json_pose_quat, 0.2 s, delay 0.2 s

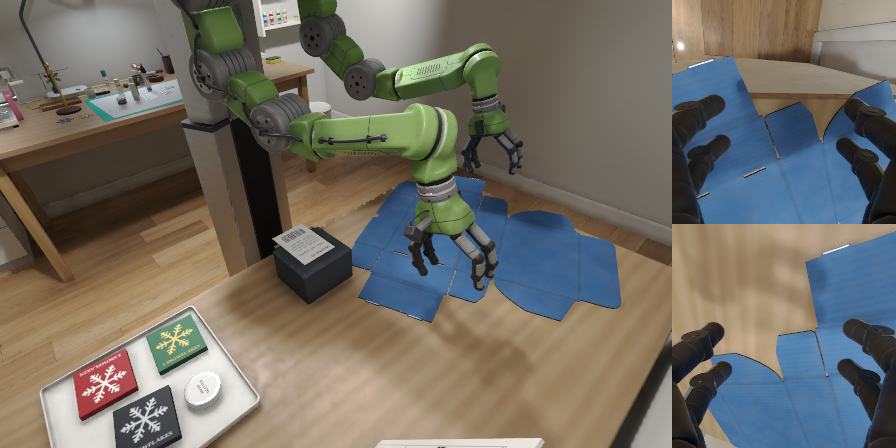R 608 -286 87, 31 -5 -95, -91 28 -31, 92, tips 18 -54 146, 18 54 147, -18 54 147, -18 -54 147. L 609 145 82, 31 -4 -95, 91 -28 30, 92, tips 18 54 147, 18 -54 147, -18 -54 147, -18 54 147. Base. Camera 666 -798 554, -40 70 -59, 89 46 -6
{"right": {"position": [0.608, -0.286, 0.087], "rotation": [0.111, -0.590, 0.792, -0.111], "gripper": 0.092, "thumb": [0.018, -0.054, 0.146], "index": [0.018, 0.054, 0.147], "middle": [-0.018, 0.054, 0.147], "ring": [-0.018, -0.054, 0.147]}, "left": {"position": [0.609, 0.145, 0.082], "rotation": [0.109, 0.793, 0.589, 0.112], "gripper": 0.092, "thumb": [0.018, 0.054, 0.147], "index": [0.018, -0.054, 0.147], "middle": [-0.018, -0.054, 0.147], "ring": [-0.018, 0.054, 0.147]}, "base": [0.000, 0.000, 0.000]}

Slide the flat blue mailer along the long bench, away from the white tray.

{"right": {"position": [0.663, -0.292, 0.067], "rotation": [0.136, -0.689, 0.699, -0.135], "thumb": [0.018, -0.055, 0.147], "index": [0.018, 0.054, 0.146], "middle": [-0.018, 0.054, 0.146], "ring": [-0.018, -0.054, 0.146]}, "left": {"position": [0.664, 0.155, 0.068], "rotation": [0.136, 0.697, 0.691, 0.135], "gripper": 0.093, "middle": [-0.018, -0.054, 0.146], "ring": [-0.018, 0.054, 0.146]}}
